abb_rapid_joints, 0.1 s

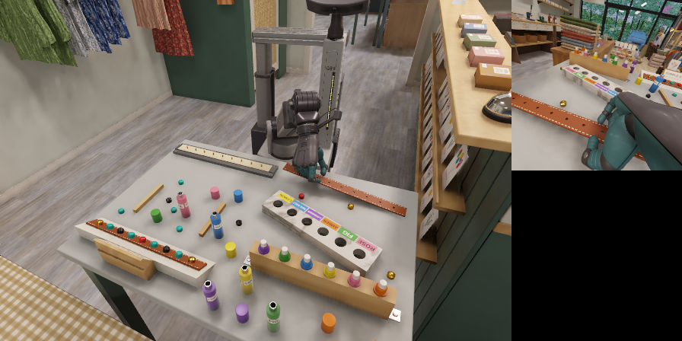R joints -22 128 48 -1 -84 39, 560 244 27, 6 42 -90, 99 -14 0, 7, tips 18 27 104, 18 67 105, 7 32 70, -8 28 65, -17 31 57. Torso joints 240. Base. Camera 1221 309 581, -73 -29 -62, -34 94 -5
MoveAbsJ [-22.5,127.6,48.5,-0.6,-84.0,39.3], vmax, fine, tool0;
g_MoveTo 7.5;
Set_thumb [18.0,27.2,104.5];
Set_index [17.6,67.0,104.9];
Set_middle [6.7,32.5,70.5];
Set_ring [-8.1,28.1,64.6];
Set_little [-17.3,30.6,56.5];
Set_torso [239.7];
Set_base [0.0,0.0,0.0];

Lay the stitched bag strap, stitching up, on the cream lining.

MoveAbsJ [-20.1,127.6,37.5,5.4,-80.7,41.1], vmax, fine, tool0;
g_MoveTo 0.0;
Set_thumb [18.3,34.2,101.5];
Set_index [18.8,59.5,101.9];
Set_middle [6.7,32.3,70.7];
Set_ring [-8.3,28.3,63.3];
Set_little [-16.4,30.6,57.5];
Set_base [0.0,0.1,0.0];
